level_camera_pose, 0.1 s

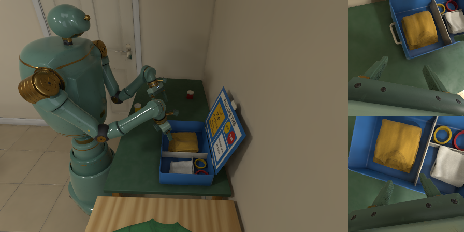R 1 687 757, 29 94 16, 48 0 -88, 65. L -42 639 998, 42 87 -26, -52 0 -85, 86. Base. Camera 1597, 3 59 80, 100 -5 0
R500672439529594516548500412065 L489660499542587474448500415086 B500500500

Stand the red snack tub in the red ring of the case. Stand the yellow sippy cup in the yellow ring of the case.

L489660500542587474448500415086 B491546488
